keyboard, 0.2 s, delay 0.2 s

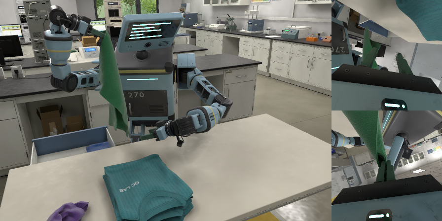R -294 120 1253, 76 45 47, -46 -15 88, 3. L -98 549 1078, -81 40 43, -47 1 -88, 56. Base. Camera 1516, -1 37 93, 100 3 0

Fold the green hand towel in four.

R> k6 q3 l3 x1
